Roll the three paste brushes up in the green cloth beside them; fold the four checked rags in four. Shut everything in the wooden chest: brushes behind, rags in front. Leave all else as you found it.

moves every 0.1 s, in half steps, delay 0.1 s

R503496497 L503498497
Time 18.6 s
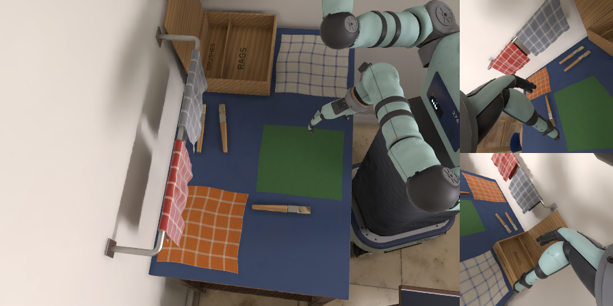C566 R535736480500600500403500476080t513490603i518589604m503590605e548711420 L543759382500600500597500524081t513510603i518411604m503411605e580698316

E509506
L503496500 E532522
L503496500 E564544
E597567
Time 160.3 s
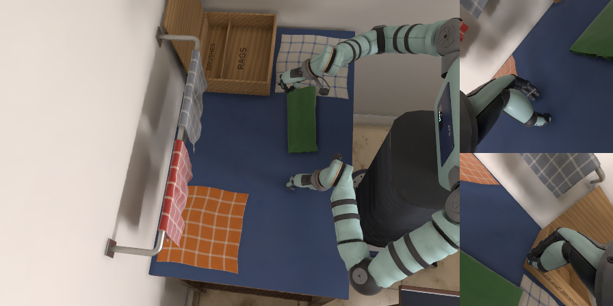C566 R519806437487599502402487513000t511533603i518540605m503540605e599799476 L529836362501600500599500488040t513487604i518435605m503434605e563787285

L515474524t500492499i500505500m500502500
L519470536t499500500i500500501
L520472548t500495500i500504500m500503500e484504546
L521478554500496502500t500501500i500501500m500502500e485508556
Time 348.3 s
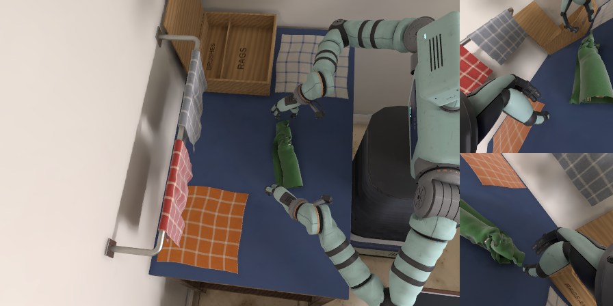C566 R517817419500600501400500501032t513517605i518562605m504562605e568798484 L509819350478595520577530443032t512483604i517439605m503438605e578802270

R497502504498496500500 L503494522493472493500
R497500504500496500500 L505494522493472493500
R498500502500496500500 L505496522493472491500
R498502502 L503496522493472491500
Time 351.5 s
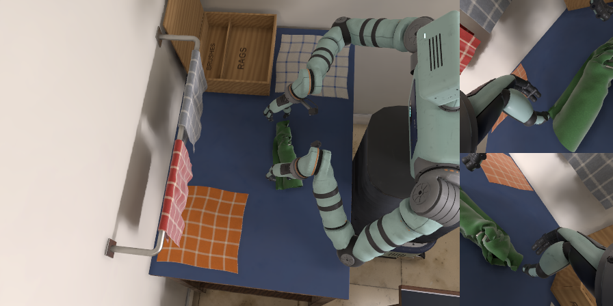C566 R512823421500600500401500488032t513517605i518562605m504562605e570799487 L512822366500600499599500484032t512483604i517439605m503438605e561815303

L501498504502536500500
L501500504500536500500
L499500504500536500500
R502498500 L499500504502536500500
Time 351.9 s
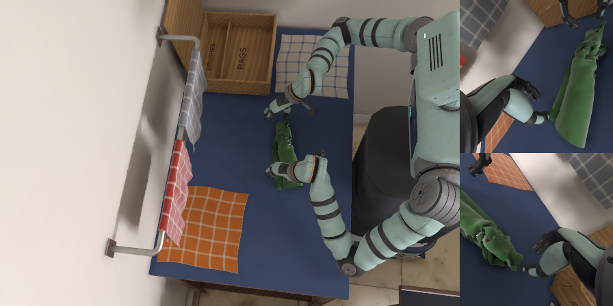C566 R512823421500600500401500488032t513517605i518562605m504562605e570799487 L512823368500600499590500457032t512483604i517439605m503438605e560812297

L501504504502534500500
L500506502502534500500
L501508504500536500500
L501510504500536500500
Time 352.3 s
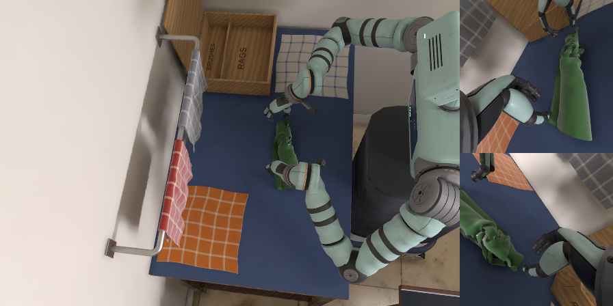C566 R512823421500600500401500488032t513517605i518562605m504562605e570799487 L511824368500600500575500434032t512483604i517439605m503438605e560810293

L501508504502536500500
L501508504500534500500
L500506502500530500500
L500504502500522500500
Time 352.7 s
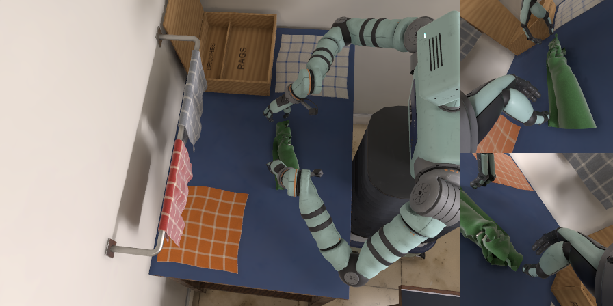C566 R512823421500600500401500488032t513517605i518562605m504562605e570799487 L511827369500600500555500417032t512483604i517439605m503438605e560809292

L500502502500514500500
L502500500500508500500
L502498500
hold
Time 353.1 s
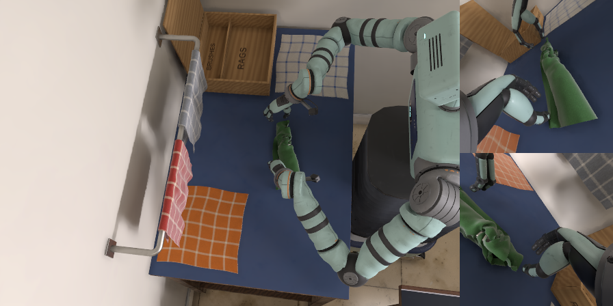C566 R512823421500600500401500488032t513517605i518562605m504562605e570799487 L511828369500600500547500412032t512483604i517439605m503438605e559808292

hold
L502500500
L502502500
L502508500
L502512500
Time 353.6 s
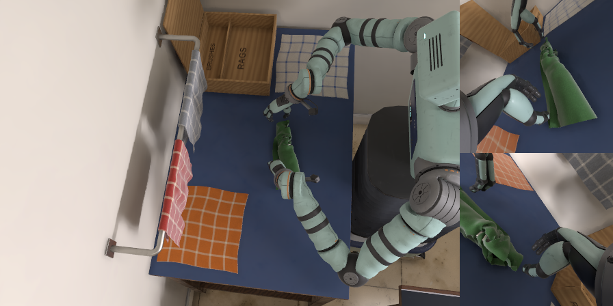C566 R512823421500600500401500488032t513517605i518562605m504562605e570799487 L511829369500600500547500412032t512483604i517439605m503438605e560809292

L500514500
L500514500
L500516500
L500516500
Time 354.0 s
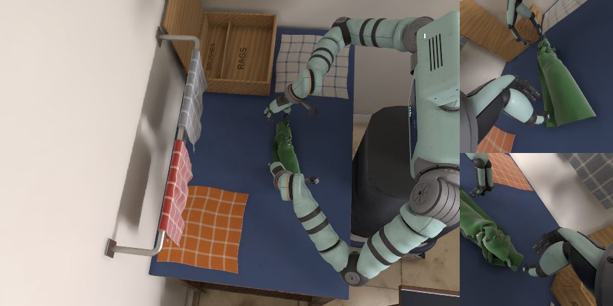C566 R512823421500600500401500488032t513517605i518562605m504562605e570799487 L510833369500600500547500412032t512483604i517439605m503438605e561811293

L502514500
L502512500
L500508500
L500504500
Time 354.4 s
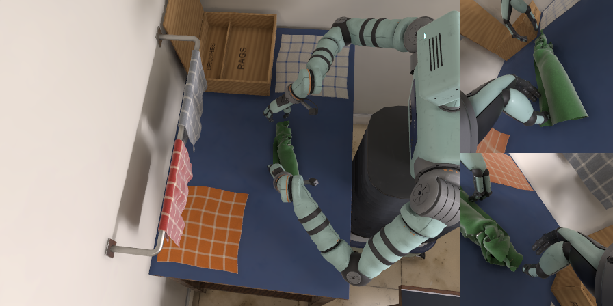C566 R512823421500600500401500488032t513517605i518562605m504562605e570799487 L510837369500600500547500412032t512483604i517439605m503438605e563812293

hold
hold
Lt500497500i500502500m500504500
L502500498t500496500i500503500m500505500
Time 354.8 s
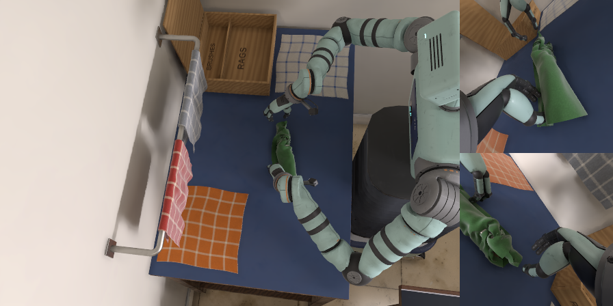C566 R512823421500600500401500488032t513517605i518562605m504562605e571799486 L510837370500600500547500412032t512483604i517439605m503439605e563812293

L503500496
Lt500496500i500503500m500505500
Li500503500m500505500
L504502497t500497500i500503500m500505500
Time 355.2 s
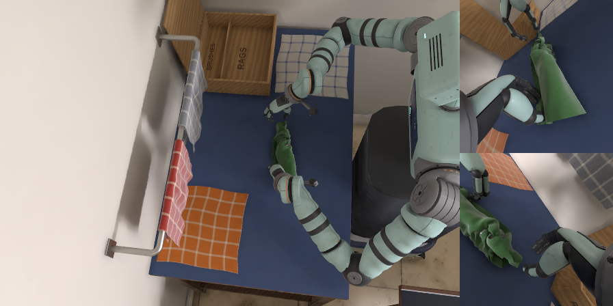C566 R512823421500600500401500488032t513517605i518562605m504562605e570799486 L510837369500600500547500412024t512480604i517442605m503445605e563812293

Lt500497500i500503500m500505500
L503500496t501497500i500503500m500505500
Lt501496500i500503500m500505500
Li500503500m500505500
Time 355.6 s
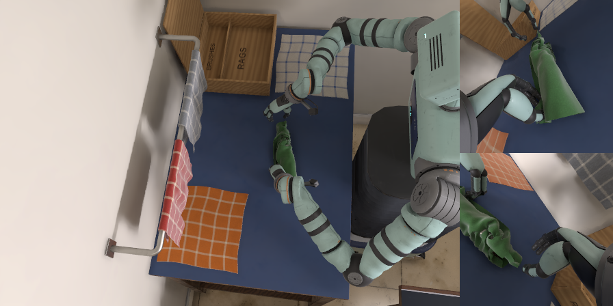C566 R512823421500600500401500488032t513517605i518562605m504562605e570799486 L511836368500600500547500412016t512477604i517445605m503451605e563812292

Lt500496500i500503500m500505500
Li500503501m500505500
Lt500496500i500504500m500505500
L502502498t500496500i500505500m500505500
